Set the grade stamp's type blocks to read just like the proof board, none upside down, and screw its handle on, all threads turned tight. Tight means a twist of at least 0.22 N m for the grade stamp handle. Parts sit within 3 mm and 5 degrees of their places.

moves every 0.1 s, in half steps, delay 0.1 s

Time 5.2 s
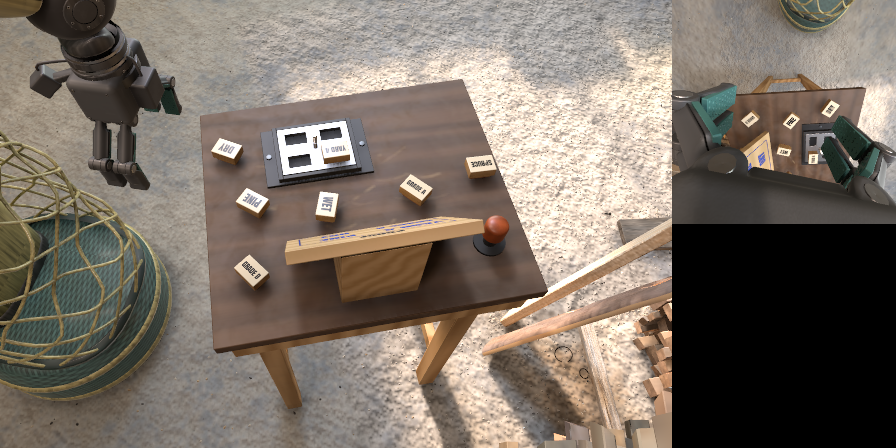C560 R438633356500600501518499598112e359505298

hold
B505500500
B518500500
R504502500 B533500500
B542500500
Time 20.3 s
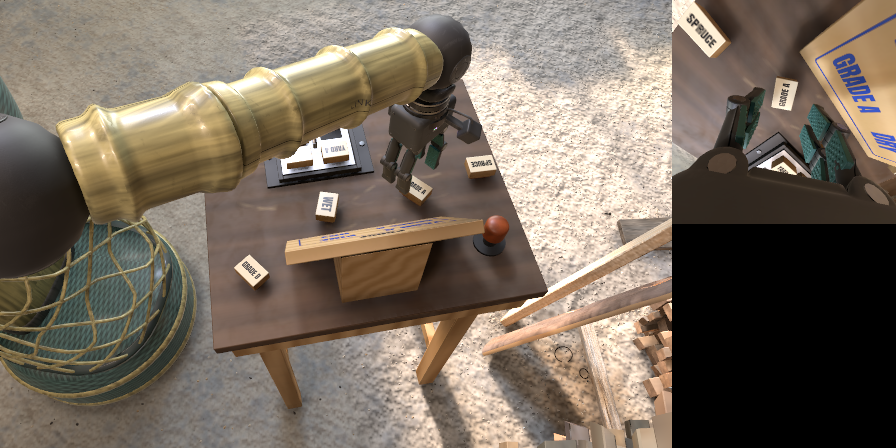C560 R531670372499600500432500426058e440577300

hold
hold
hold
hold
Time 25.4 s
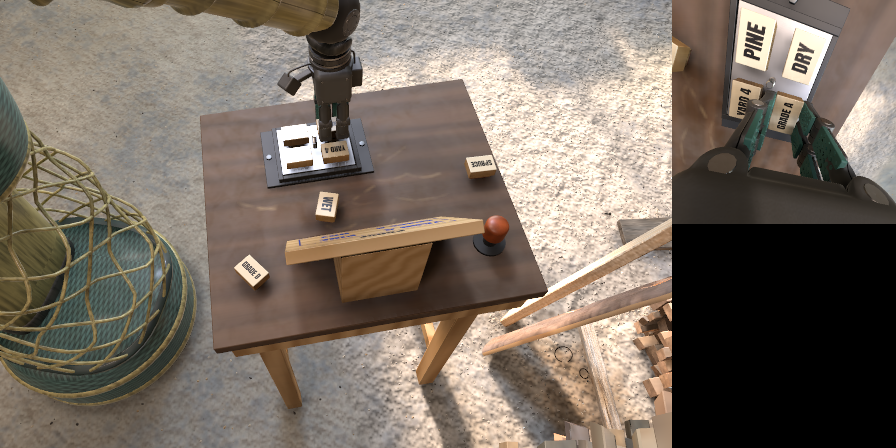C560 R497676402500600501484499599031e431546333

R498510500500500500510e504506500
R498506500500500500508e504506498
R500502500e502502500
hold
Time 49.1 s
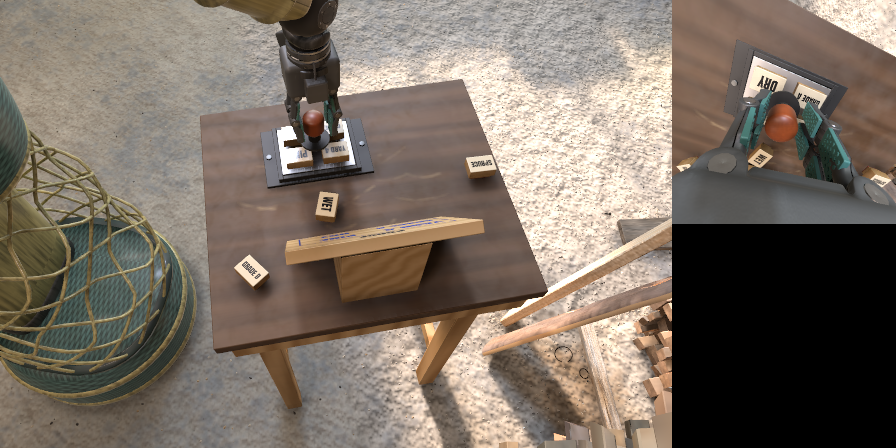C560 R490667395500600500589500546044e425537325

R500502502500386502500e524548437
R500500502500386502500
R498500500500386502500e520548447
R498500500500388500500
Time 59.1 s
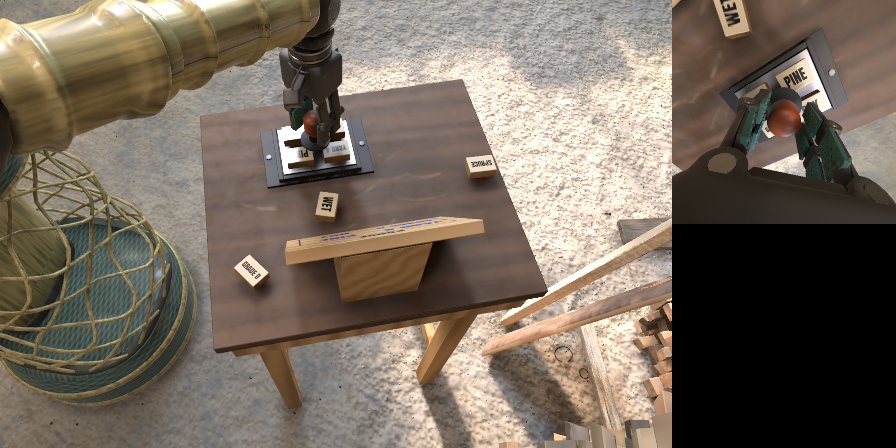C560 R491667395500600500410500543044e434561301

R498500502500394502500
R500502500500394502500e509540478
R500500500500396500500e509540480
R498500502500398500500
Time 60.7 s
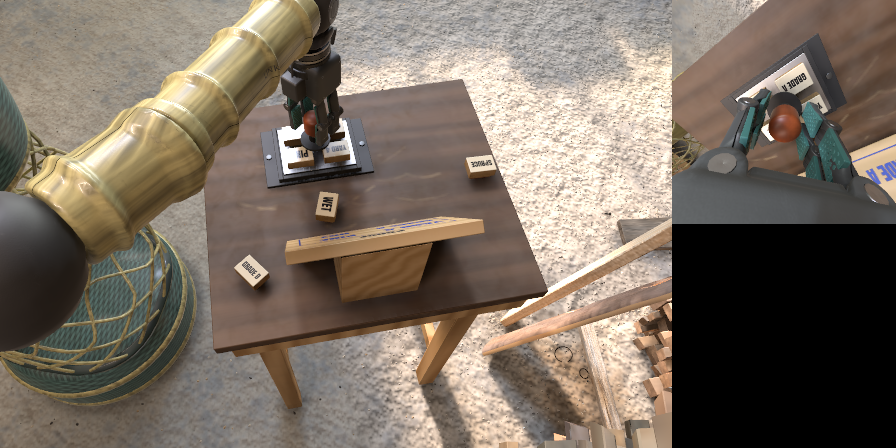C560 R490667395500600500582500443044e439585289

hold
hold
hold
hold
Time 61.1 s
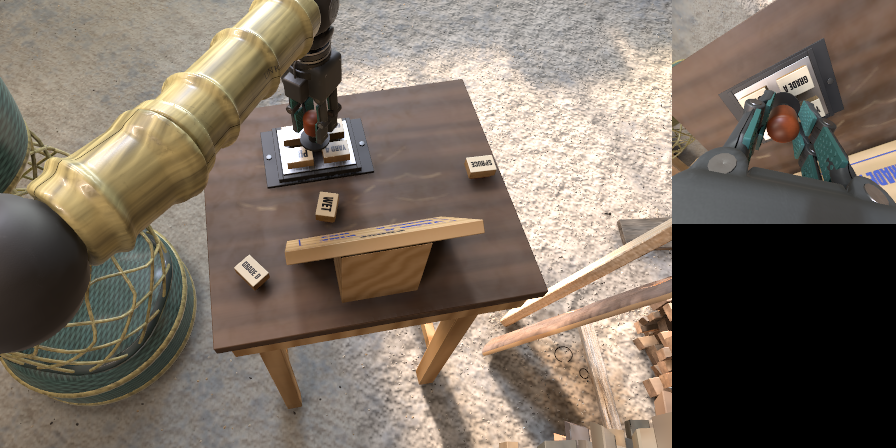C560 R490667395500600500584500445034e439585289

hold
R498500502500544500500e500494504
R498500500500586500500e498486504
R498500502500600500500
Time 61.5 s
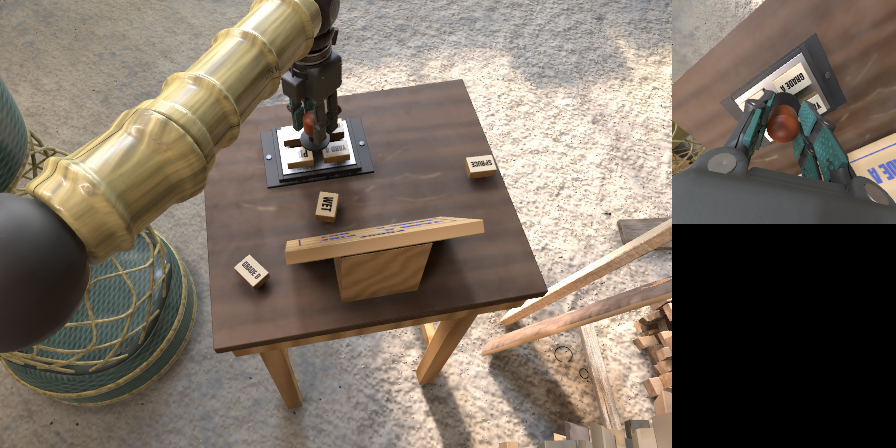C560 R491667395500600500563500422034e438584290

R496500502500604500500e498478510
R496502504500604500500
R496502504500602500500e496478508
R496502506500602500500e496480508
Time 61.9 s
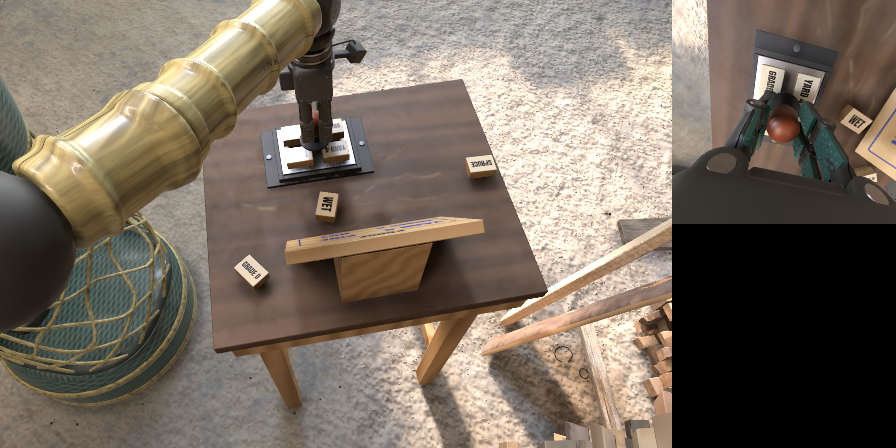C560 R491667394500600499492499400034e438578292

R496502506502606498500e496476510
R496502508502608498500e496474512
R496502508502608498500e496476512
R498502510502606498500e494472514
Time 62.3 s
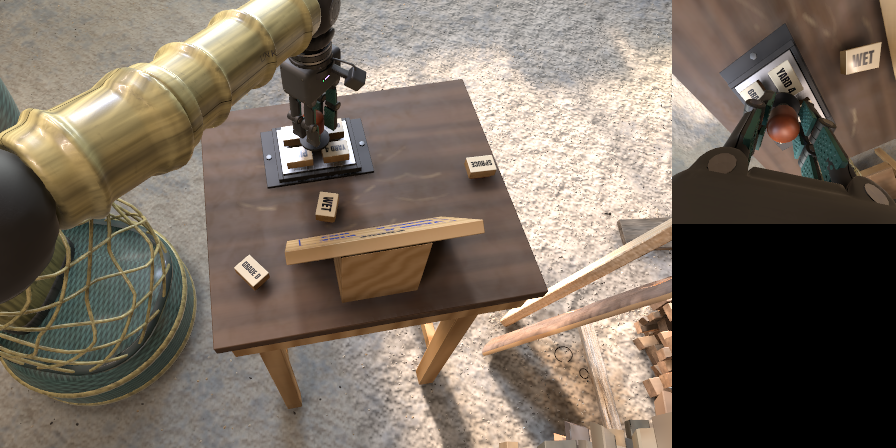C560 R490667394500600498423499436034e437572294

R498504510504608498500e494470514
R500504510504608498500e493468516
R502506508502608498500e493468518
R504506508502608498500e493468522
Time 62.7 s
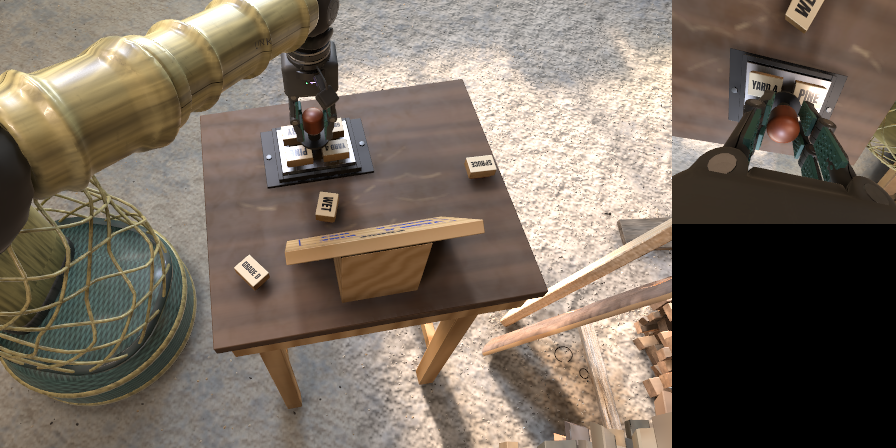C560 R490667394500600500401500511034e435565298

R504506508502608498500e493466526
R502504508500608498500e493464528
R504504506500608498500e491462532
R504504506500610498500
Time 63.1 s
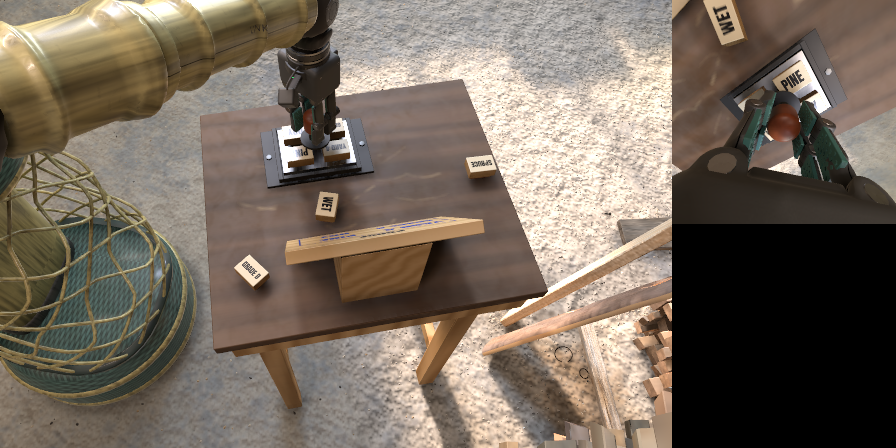C560 R490667395499600499439500579033e433557304

R506504506502612498500e487458538
R506504504500614498500e487460538
R506504504500614498500
R506504504498614498500e484454553
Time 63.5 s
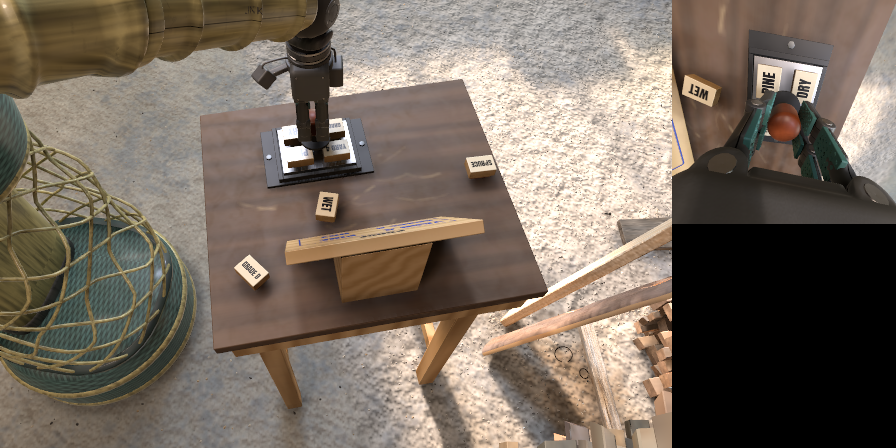C560 R490667395499600501518499598033e430547312

R506504504498618498500
R506504502498618498500e478452565
R504504502498620498500e476454569
R504504502498620498500e476458573
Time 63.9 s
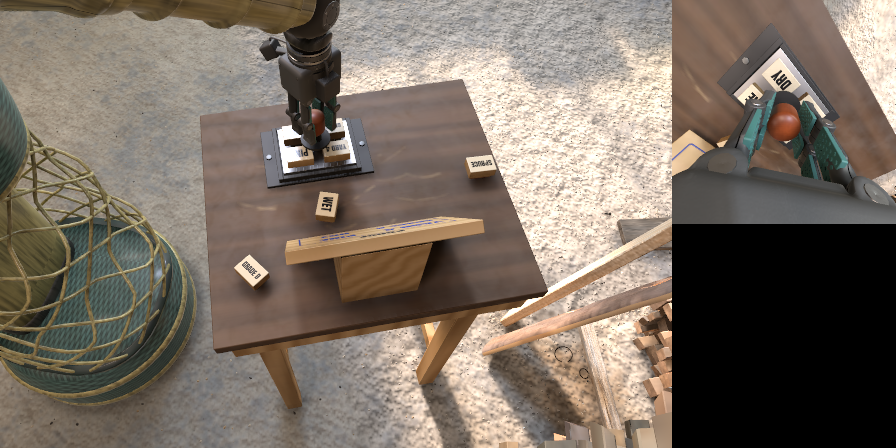C560 R490667395500600501587500549033e425537324

R504504502498618498500
R504502502498618498500e473464581
R504502502498618498500
R504502504500602498500
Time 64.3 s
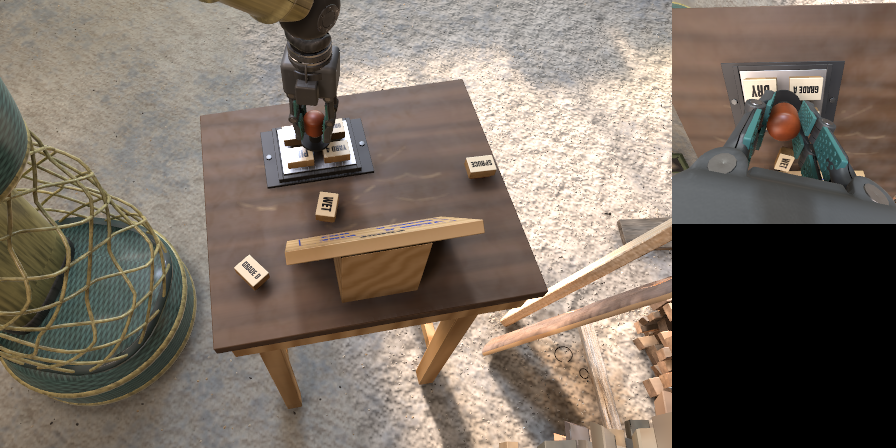C560 R490667395499600500594500466033e419530340

R504500504500586498500e480482561
R504500504500576498500
R504502504500558498500e478486565
R502500504500530498500
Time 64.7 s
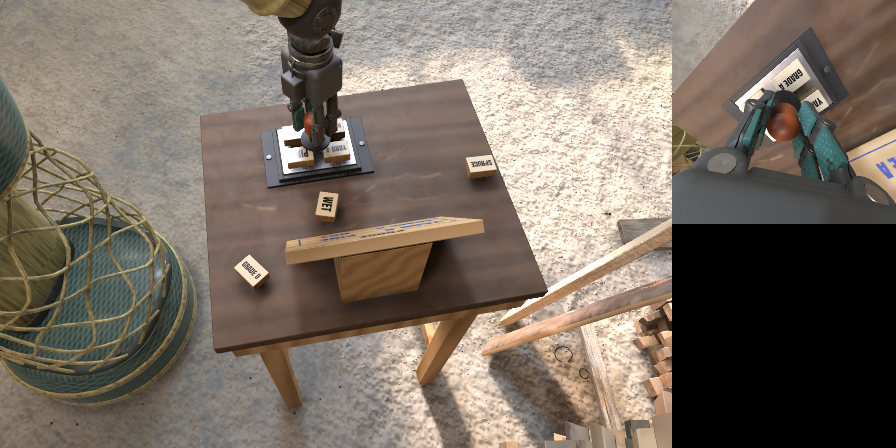C560 R490667395499600500564501423033e415526353

hold
hold
R500500500500500500500
hold
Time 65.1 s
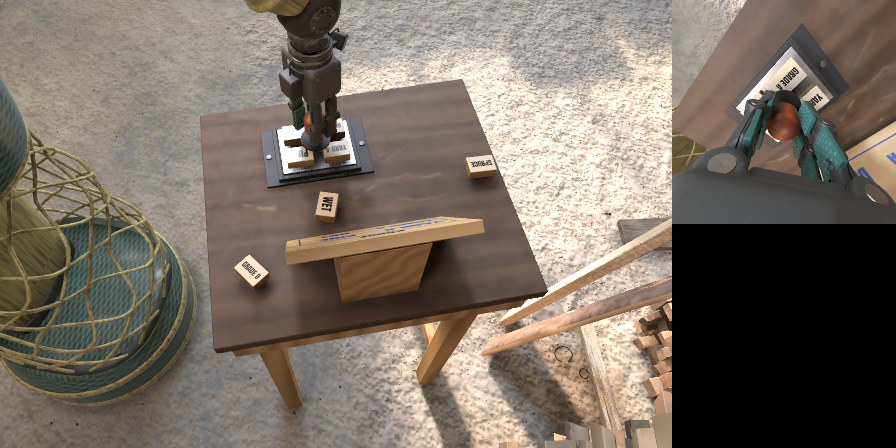C560 R490667395499600500562500422033e414526355

hold
R502500500
R500500500
hold
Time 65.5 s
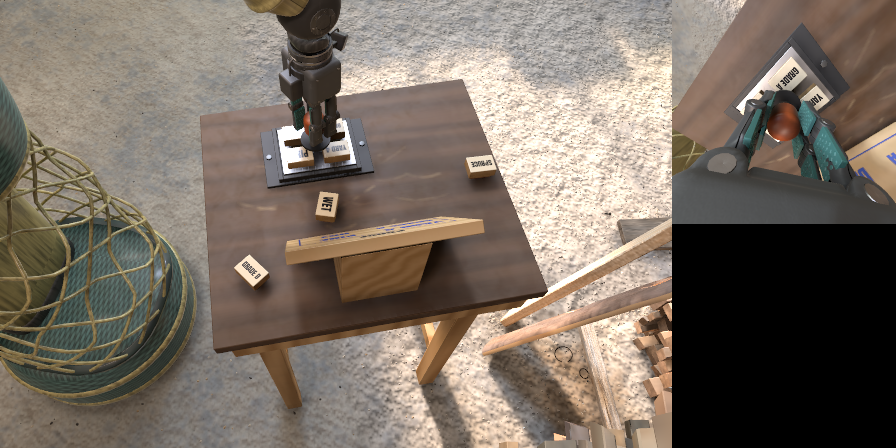C560 R490668395499600500562500422033e414526354

hold
hold
R500500500500500500525
hold
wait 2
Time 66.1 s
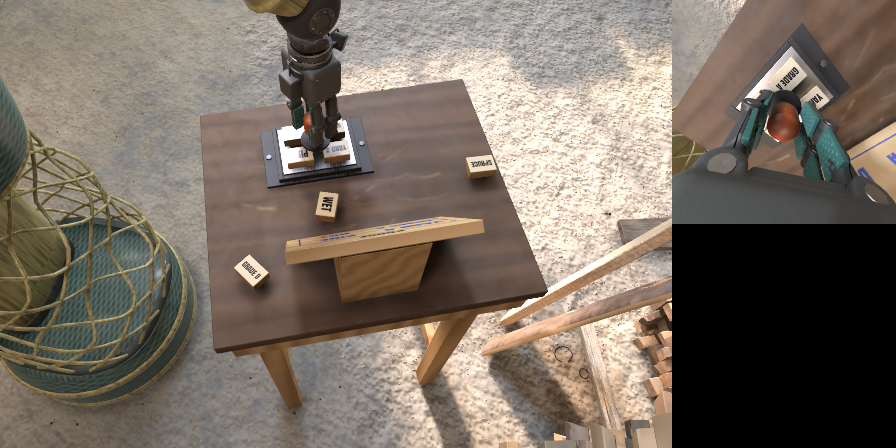C560 R490668395499600500562500422058e414526354

hold
R500488502500502500500
R502468504500504498500
R500442504
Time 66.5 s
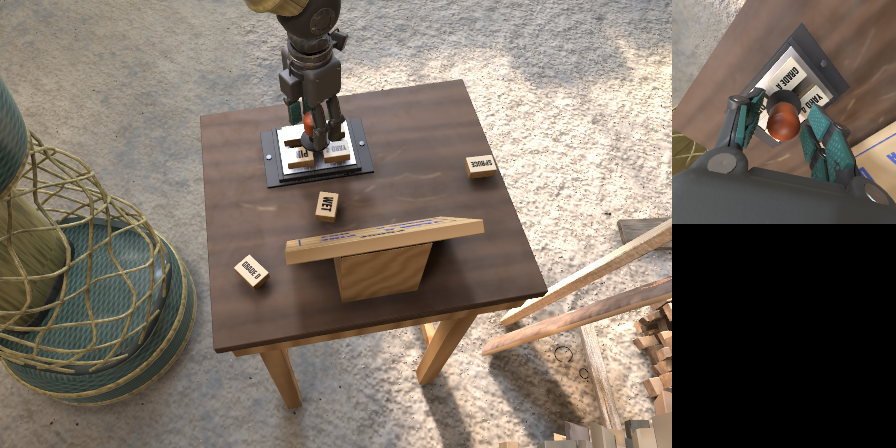C560 R491666395500600500561500421058e413524355

R494418502e463460483
R480404503
R464402505
R454418509
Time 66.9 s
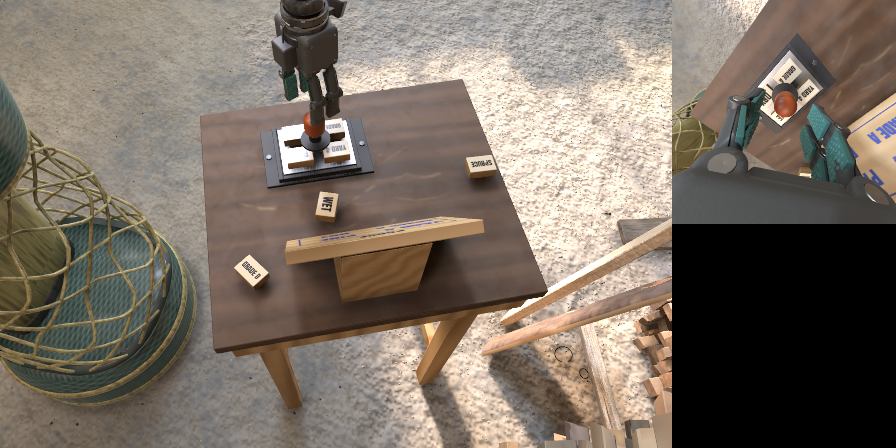C560 R488648396501600500561499420058e402513352

R454440509
R468466507
R486488502
hold
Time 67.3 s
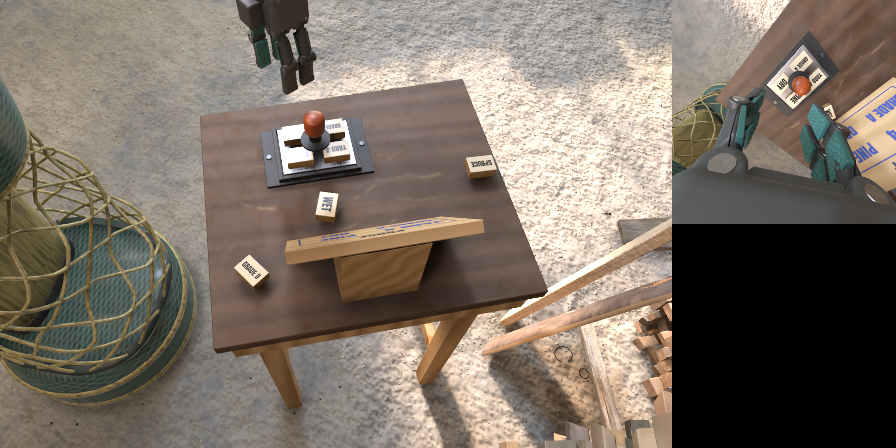C560 R480636398501600500561499421058e393507352

hold
hold
hold
hold
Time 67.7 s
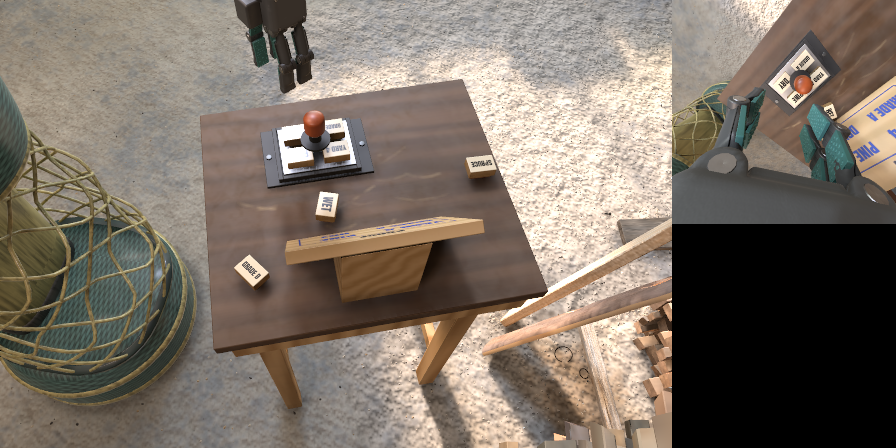C560 R480636398500600500561499421058e394507352

hold
hold
hold
hold
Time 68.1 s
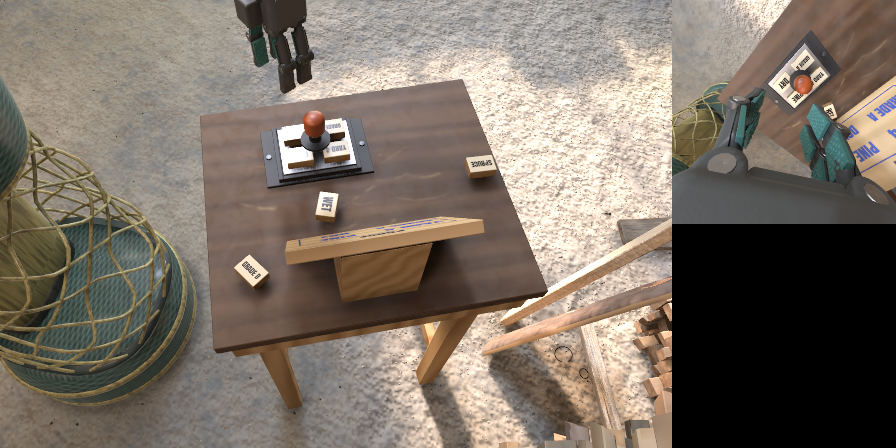C560 R480637398500600500561500421058e394507352

hold
hold
hold
hold
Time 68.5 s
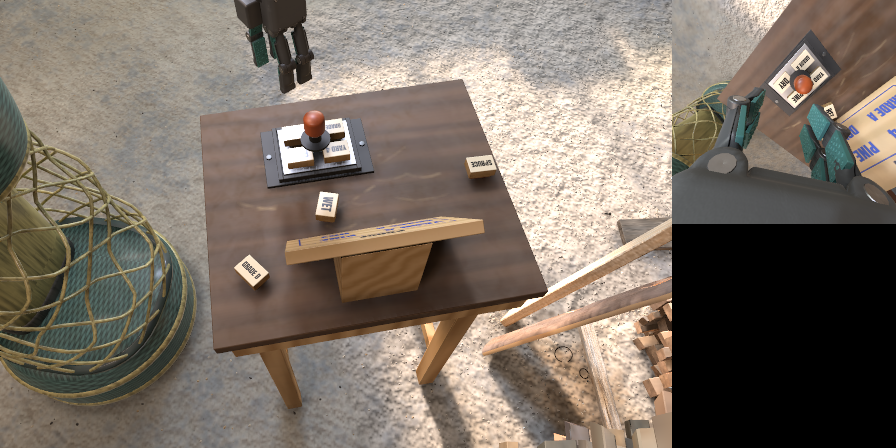C560 R480637398500600500561500421058e394507352

done
